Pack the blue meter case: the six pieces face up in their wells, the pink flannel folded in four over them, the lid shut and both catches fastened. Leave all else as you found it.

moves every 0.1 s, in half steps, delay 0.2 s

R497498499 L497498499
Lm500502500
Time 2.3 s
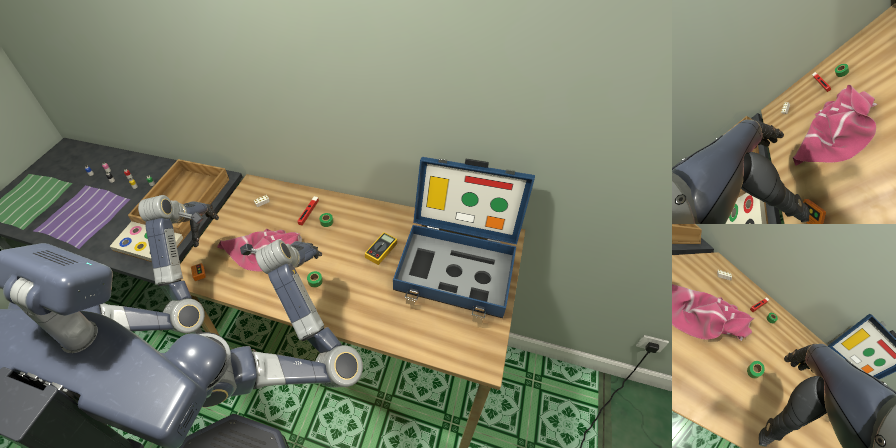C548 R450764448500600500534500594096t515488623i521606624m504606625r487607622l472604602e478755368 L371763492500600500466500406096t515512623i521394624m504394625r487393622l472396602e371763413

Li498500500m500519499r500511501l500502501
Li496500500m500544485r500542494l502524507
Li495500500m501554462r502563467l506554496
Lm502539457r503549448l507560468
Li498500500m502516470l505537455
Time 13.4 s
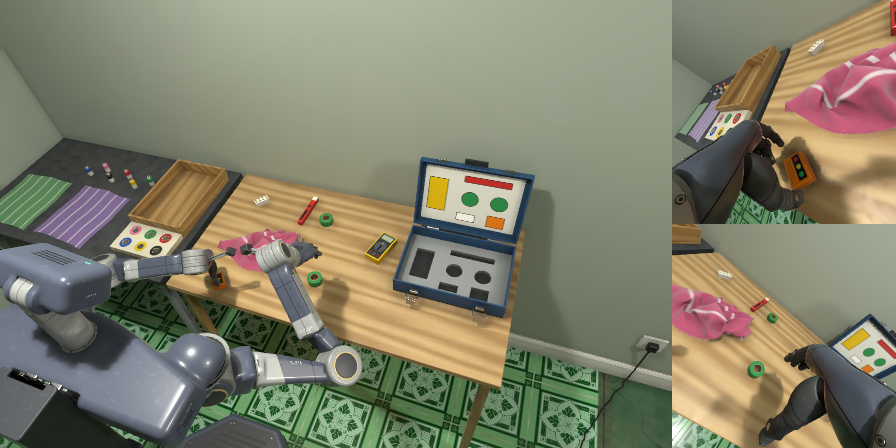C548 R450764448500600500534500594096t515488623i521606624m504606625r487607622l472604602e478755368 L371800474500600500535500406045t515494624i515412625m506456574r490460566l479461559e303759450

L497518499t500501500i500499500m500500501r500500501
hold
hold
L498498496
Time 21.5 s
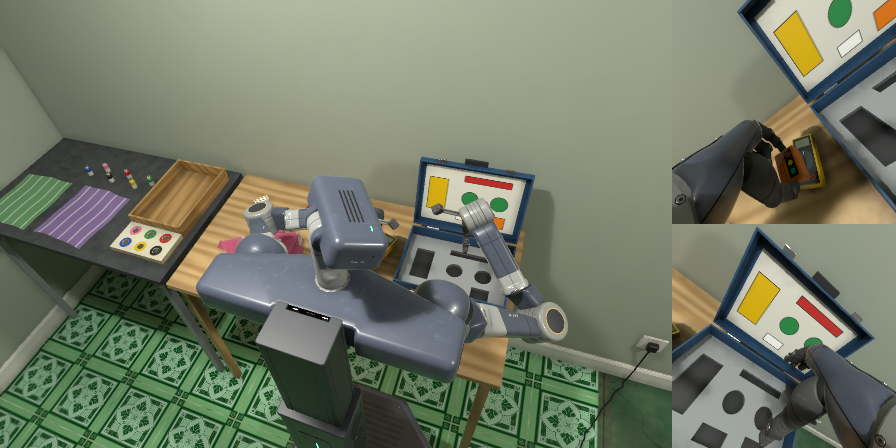C548 R575764470500600500537500593096t515488623i521606624m504606625r487607622l472604602e600755390 L507781491500600500463500407030t515484624i515423625m506455563r490457556l478458551e421747482

E600551
E624563
E634568
E630566
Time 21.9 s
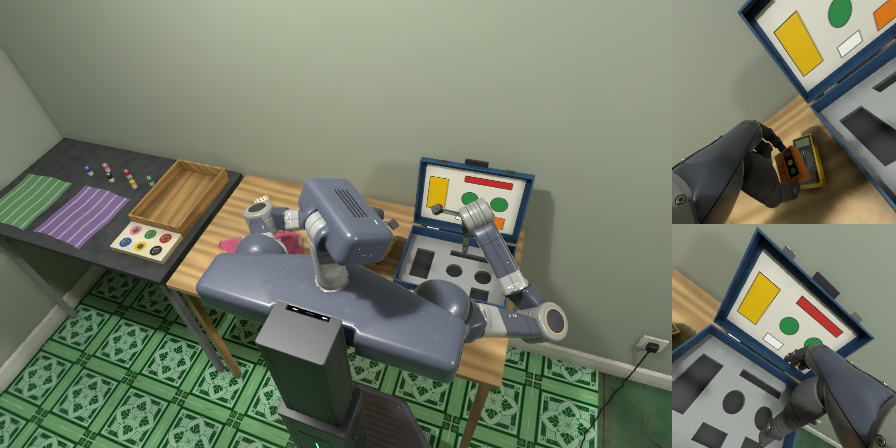C548 R575764470500600500537500593096t515488623i521606624m504606625r487607622l472604602e600755390 L507781490500600500463500407030t515484624i515423625m506455563r490457556l478458551e421747482

E611556
E580541
hold
hold
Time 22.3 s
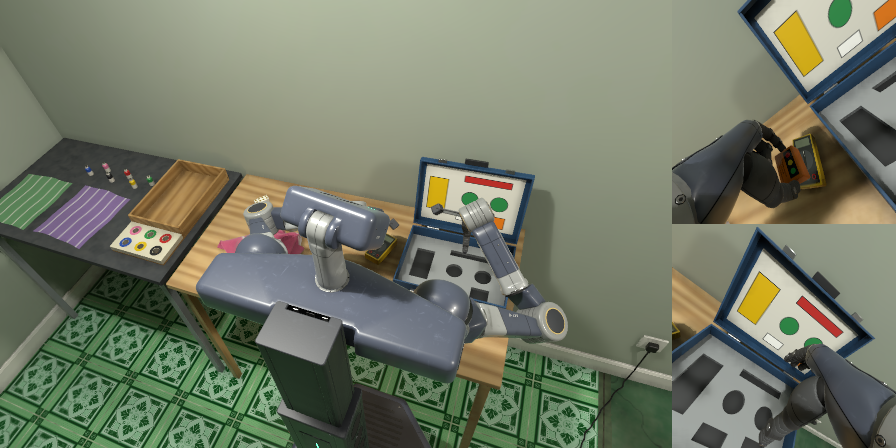C548 R575764470500600500537500593096t515488623i521606624m504606625r487607622l472604602e600755390 L507781490500600500463500407030t515484624i515423625m506455563r490457556l478458551e421747482

hold
hold
hold
hold
hold
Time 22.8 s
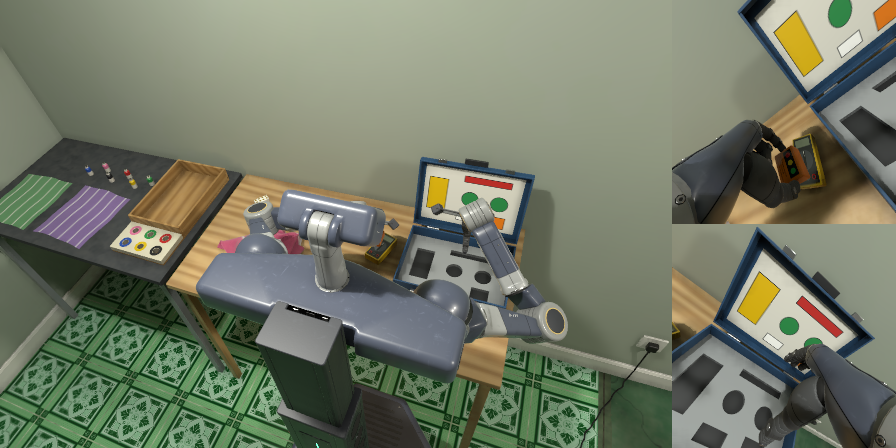C548 R575764470500600500537500593096t515488623i521606624m504606625r487607622l472604602e600755390 L507781490500600500463500407030t515484624i515423625m506455563r490457556l478458551e421747482

R516502487500486500500 L516502487500510500500
R536506472500472500500 L537506474500524500500
R557510460500460500500 L560510461500536500500
R569514453500448500500 L577514451500546500500e544496508
R575516450502444499500 L588516445500554500500e555492508
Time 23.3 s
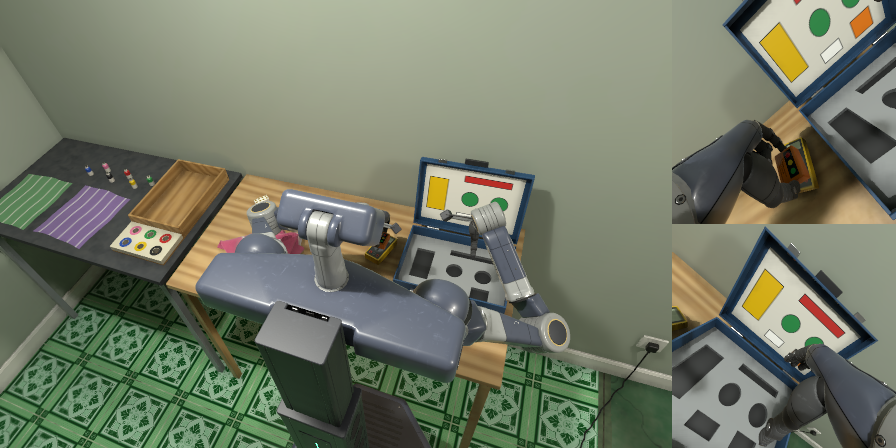C548 R582766465500600499519501598096t515488623i521606624m504606625r487607622l472604602e600758379 L515782486500600500448500414030t515484624i515423625m506455563r490457556l478458551e426747483

R577514450502442499500 L593516443500556500500e559496506
R577514450500442500500 L593516443499558498500e563500501
R577514450500442500500 L593516443499558498500e562498499
R574516448500442500500 L593516443499558498500e571494495
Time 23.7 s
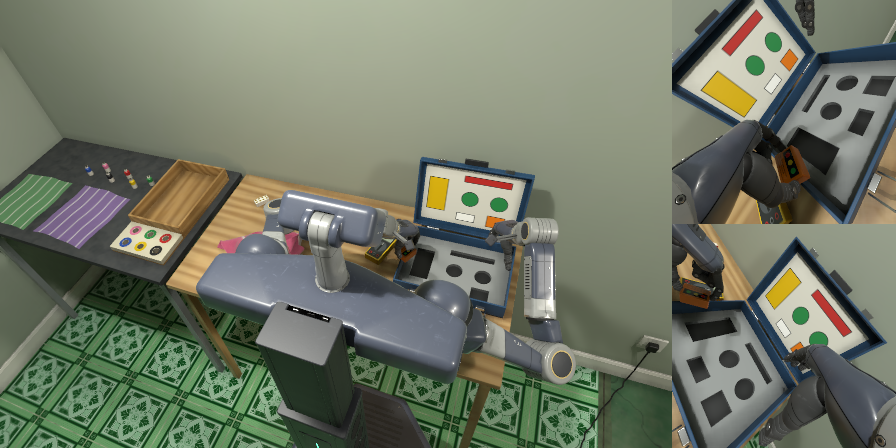C548 R599769454500600500476500597096t515488623i521606624m504606625r487607622l472604602e599760366 L535786474499600500418499443030t515484624i515423625m506455563r490457556l478458551e439746484

R574516449499442498500 L595514442499558498500e576494491
R573514451501444497500 L595514442499558498500e582494484
R566512456501448497500 L593516443499558498500e583496477
R549508465499458498500 L593516443499558496500e586500467
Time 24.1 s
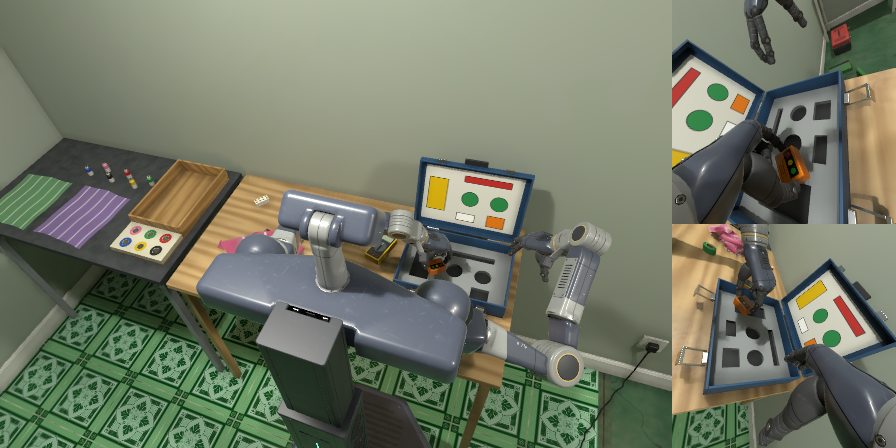C548 R616773443500600500437499578096t515488623i521606624m504606625r487607622l472604602e602755365 L557790461499600500401498484030t515484624i515423625m506455563r490457556l478458551e457744482

R531506476499472498500e516468513 L592514445499556496500e592500456
R514502488499486498500e509480505 L582514452499550498500
R502498495e503492503 L567516458499544498500
L539524473499526498500
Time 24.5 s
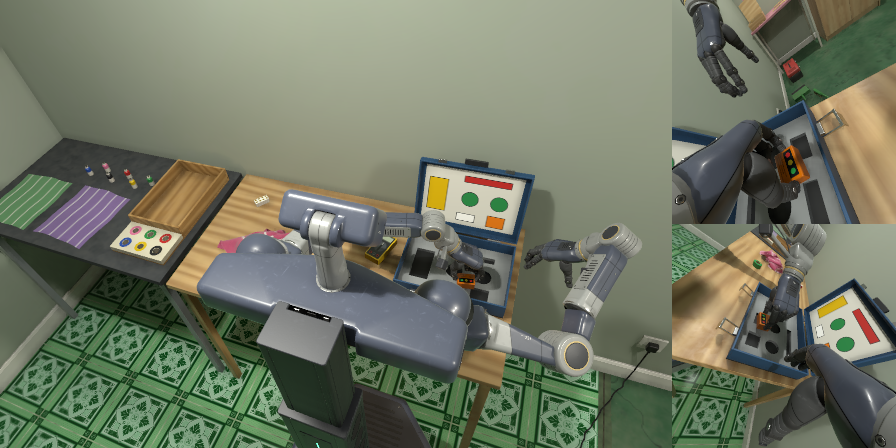C548 R625775438500600500421500562096t515488623i521606624m504606625r487607622l472604602e604748368 L577794449498600499403499525030t515484624i515423625m506455563r490457556l478458551e476744473

L513530490499508498500
L500520500
hold
L497498499
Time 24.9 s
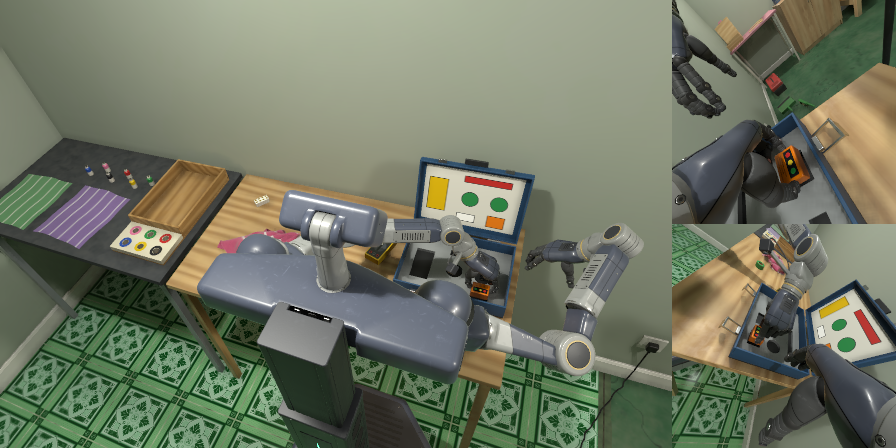C548 R625775438500600500421500561096t515488623i521606624m504606625r487607622l472604602e605748368 L582799446499600499407499537030t515484624i515423625m506455563r490457556l478458551e483746468

hold
hold
hold
L496498500
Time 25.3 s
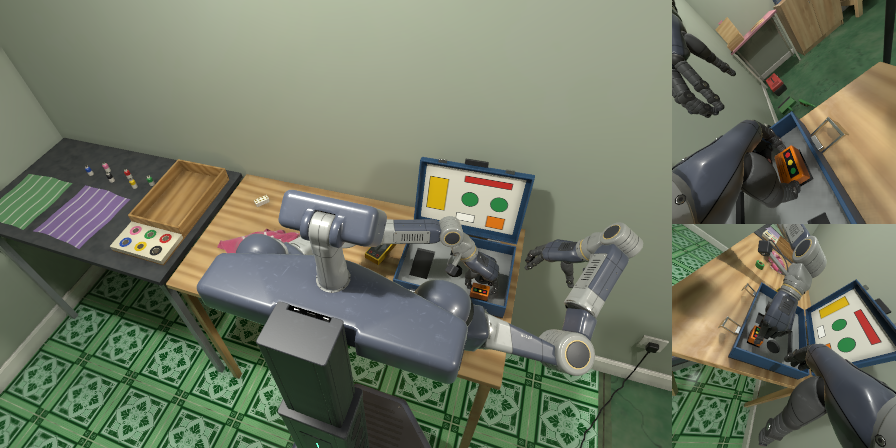C548 R625775438500600500421500562096t515488623i521606624m504606625r487607622l472604602e605748368 L583800446499600499407500537030t515484624i515423625m506455563r490457556l478458551e482746468

R495498498 L494498500
hold
hold
hold
hold
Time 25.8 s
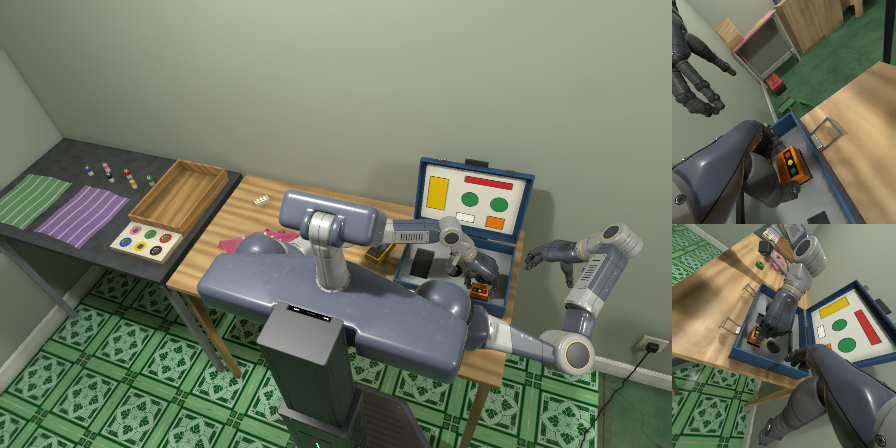C548 R625775438500600500421500562096t515488623i521606624m504606625r487607622l472604602e604748367 L582800446499600499407500536030t515484624i515423625m506455563r490457556l478458551e482746468

L499498498
L501500497502498499500
L499502496
L497506497
L496508500
L497508499
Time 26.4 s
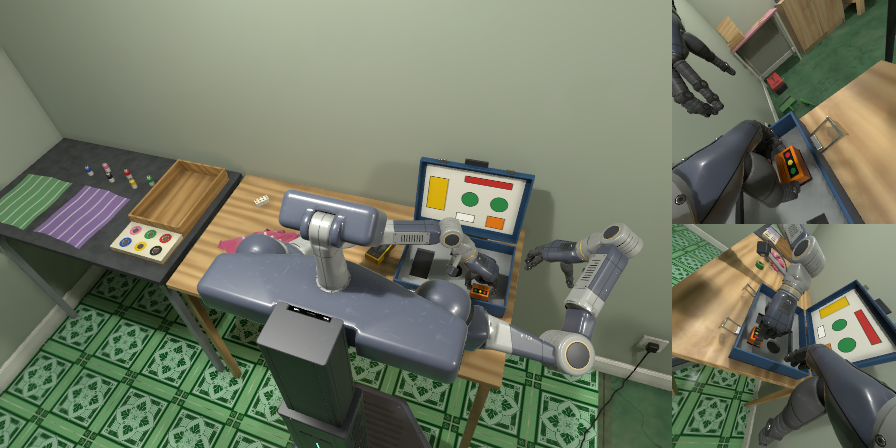C548 R625775438500600500421500562096t515488623i521606624m504606625r487607622l472604602e604748367 L582801446499600499407499536030t515484624i515423625m506455563r490457556l478458551e482747468

L497510499
L497510499
L497506499
L497502499
